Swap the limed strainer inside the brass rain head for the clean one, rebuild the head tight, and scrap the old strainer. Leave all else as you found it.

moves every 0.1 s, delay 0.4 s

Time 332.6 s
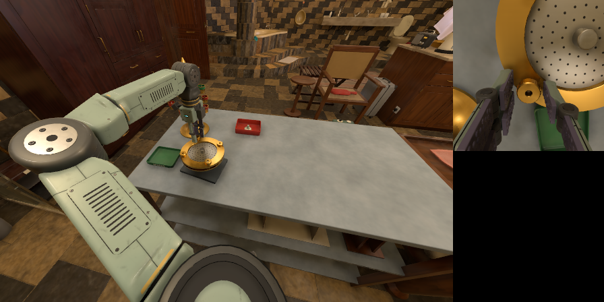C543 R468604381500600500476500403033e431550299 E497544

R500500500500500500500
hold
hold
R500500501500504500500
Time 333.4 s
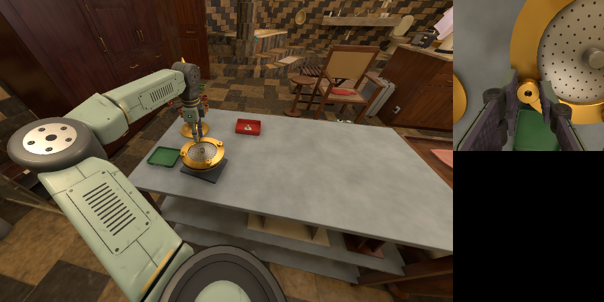C543 R468604381500600500495500400023e431550299 E497544

R500499500500560500500
R500499500500560500500
R500499500500560500500
R500499500500558500500
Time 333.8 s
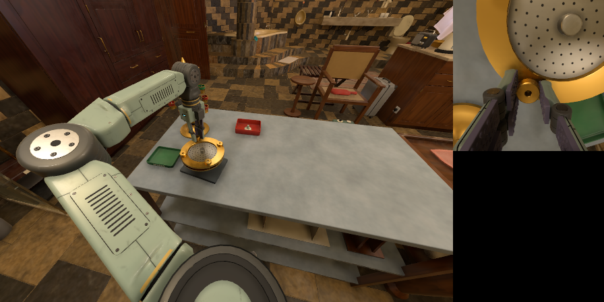C543 R468605381500600500433500426023e430553300 E497544

R500499500500558500500
R500499500500560500500
R500499500500560500500e500500500
R500499500500560500500
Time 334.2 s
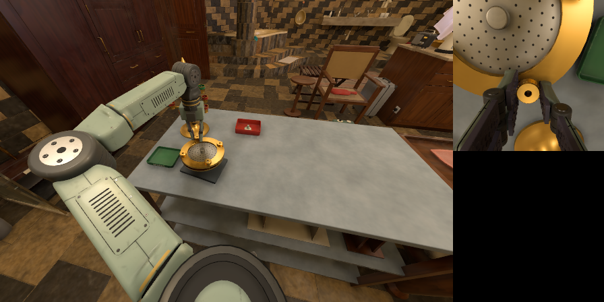C543 R468605381500600500400500507023e430558301 E497544

R500499500500559500500
R500499500500559500500
R500499500500560500500e501493499
R500499500500559500500
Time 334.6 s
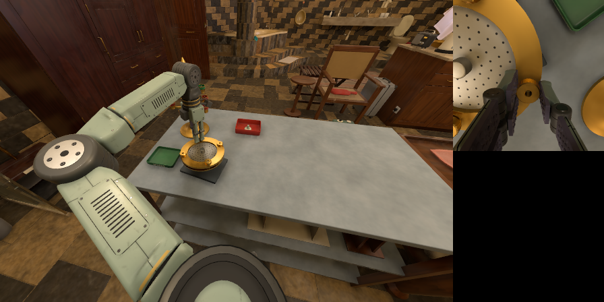C543 R468605381500600500444500583023e429560302 E497544

R500499500500559500500
R500499500500560500500
R500499500500559500500e501493499
R500499501500558500500
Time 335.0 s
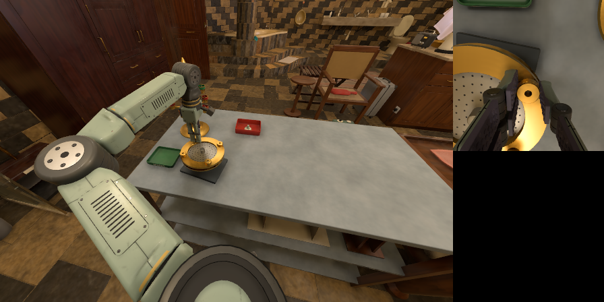C543 R468605381500600501529499596023e429561302 E497544

R500499501500560500500
R500499501500555500500
R500499501500535500500
R500499501500512500500
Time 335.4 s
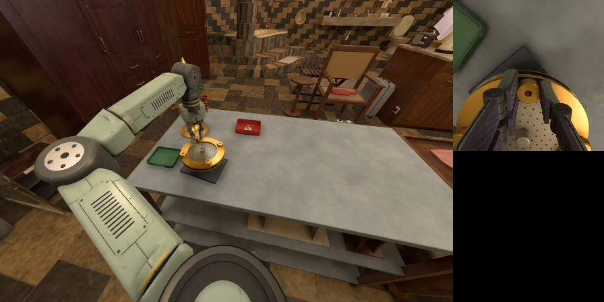C543 R468605381500600501593499537023e429562302 E497544

hold
hold
R500499501500500500510
hold
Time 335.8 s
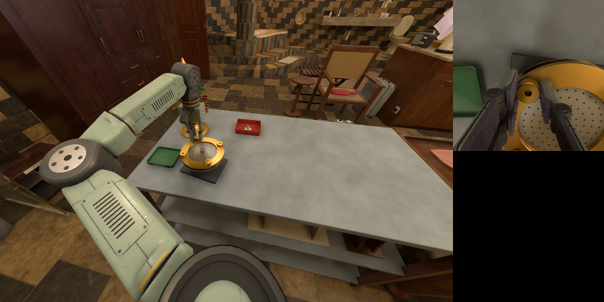C543 R468605381501600500597500474022e429563302 E497544

hold
hold
R500500499500495500500
R500500499500475500500
R500500500500453500500
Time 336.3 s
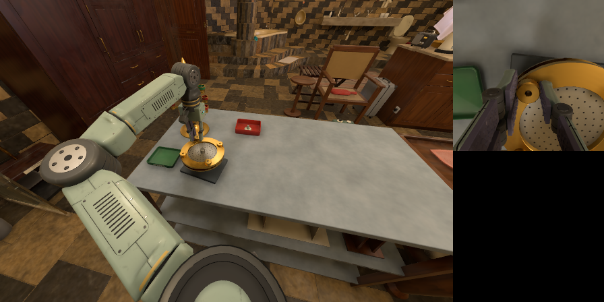C543 R468605382501600500596500473027e429563302 E497544

R500501500500442500500
R500501500500440500500
R500500500500441500500e502487497
R500499500500441500500
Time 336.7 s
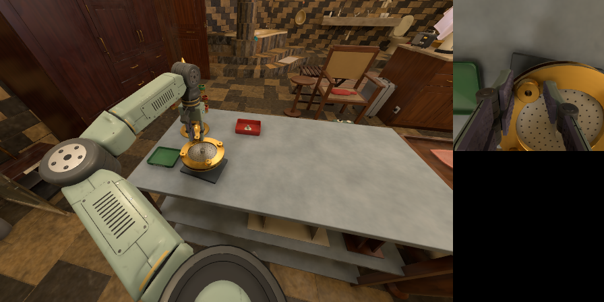C543 R468605381500600500599500489033e429563302 E497544

R499500500500441500500
R500500500500442500500
R500500500500440500500
R500499500500441500500
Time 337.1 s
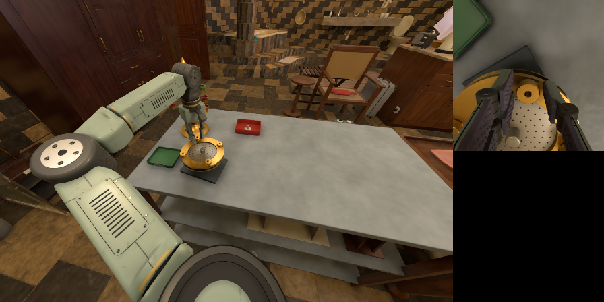C543 R468605381500600500571500570033e429558301 E497544

R500500500500440500500
R500500500500440500500e501497499
R500500500500441500500
R500500500500442500500e501497499
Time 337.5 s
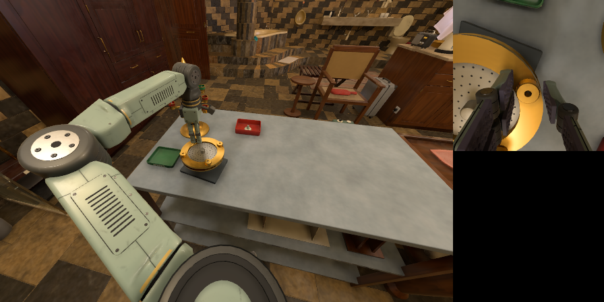C543 R468605381500600500491500600033e430553300 E497544

R500499500500441500500e499503500
R500500500500440500500
R500501500500442500500e499501500
R500500500500441501500e499503501
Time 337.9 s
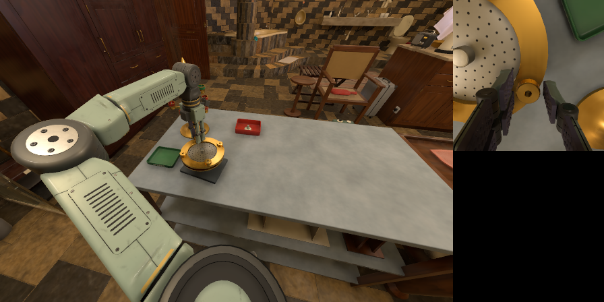C543 R468605381500600500416500554033e431550299 E497544

R500500500500442500500
R501500500500440500500e500501500
R500500500500442500500
R500501500500441500500e500498499
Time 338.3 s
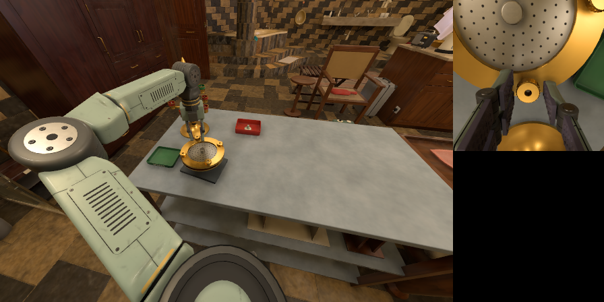C543 R468605381500600500405500468033e431550299 E497544

R500499500500441501500e499502500
R500500500500442500500
R500500500500440500500
R500499500500446500467
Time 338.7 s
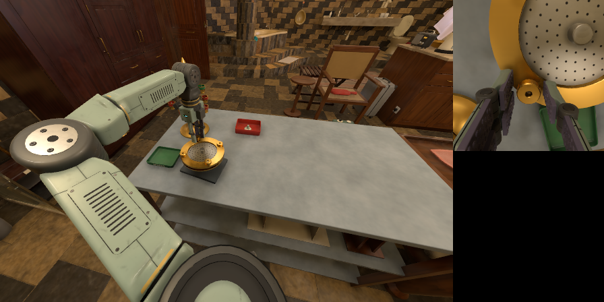C543 R468605381501600500466500406033e431550299 E497544

R500500500500466500500
hold
R500500500
R500500501500500500500
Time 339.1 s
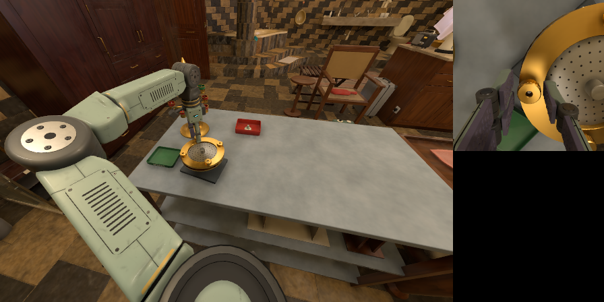C543 R468605381500600500552500415033e432548299 E497544

hold
hold
hold
hold
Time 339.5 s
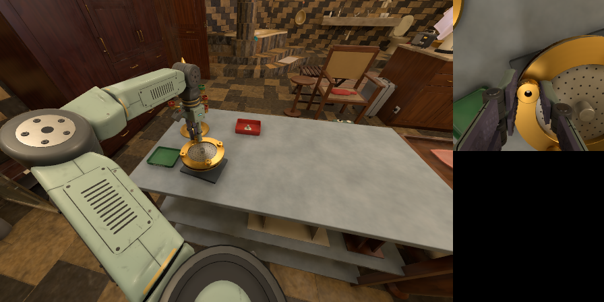C543 R468605381500600500575500434023e433545298 E497544

hold
R500499501500525500500e496510502
R500499501500550500500
R500499501500559500500
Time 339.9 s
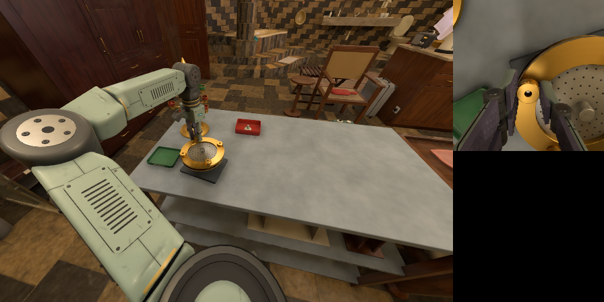C543 R468605381500600500575500434023e433545298 E497544

R500499501500559499500
R500499501500560499500
R500499501500560500500
R500499501500561500500
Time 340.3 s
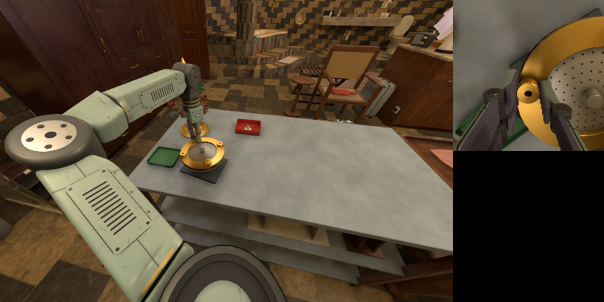C543 R468605381500600499547500412023e432549299 E497544

R500499501500560500500
R500499500500561500500
R500499500500560500500
R500499500500559500500
